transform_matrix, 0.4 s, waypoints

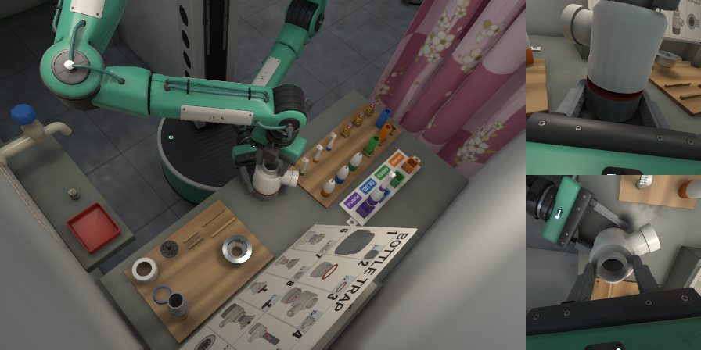R 542 -175 931, 0 -1 -100, 86 51 -1, 52. L 537 -175 820, 97 -22 -9, -22 -98 0, 71. Base. Camera 887 -514 1696, -37 34 -86, 52 85 11
right matrix: -0.514 0.858 -0.002 0.542 0.858 0.514 -0.012 -0.175 -0.009 -0.008 -1.000 0.931; gripper: 0.052
left matrix: 0.084 -0.219 0.972 0.537 -0.014 -0.976 -0.219 -0.175 0.996 0.004 -0.085 0.820; gripper: 0.071
base: 0.000 0.000 0.000

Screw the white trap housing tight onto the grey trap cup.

right matrix: -0.953 0.304 -0.002 0.542 0.304 0.953 -0.009 -0.175 -0.001 -0.010 -1.000 0.931
left matrix: 0.095 -0.223 0.970 0.536 -0.018 -0.975 -0.222 -0.175 0.995 0.004 -0.097 0.820; gripper: 0.064
